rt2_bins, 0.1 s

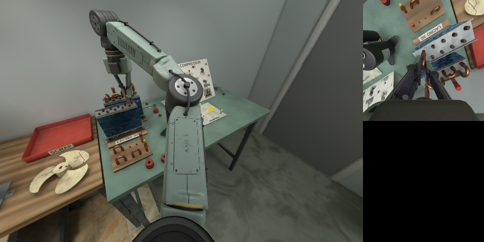R 783 155 236, 0 0 -100, 12 99 0, 9. Base. Head -9 39. Camera 241 -13 483, 77 -12 -63, -15 -99 0

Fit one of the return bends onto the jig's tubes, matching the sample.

0 128 128 125 128 126 128 242 128 128 128 128 128
